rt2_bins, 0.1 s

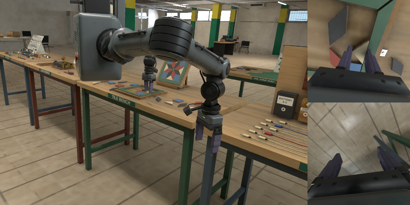R 332 -450 55, 0 0 -100, 0 100 0, 94. L 417 417 34, 0 0 -100, 41 -91 0, 35. Base. Camera -165 -1126 460, 36 88 -30, 93 -36 5

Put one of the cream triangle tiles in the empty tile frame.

0 128 128 128 128 128 128 0 128 128 128 128 128 128 72 128 128 128
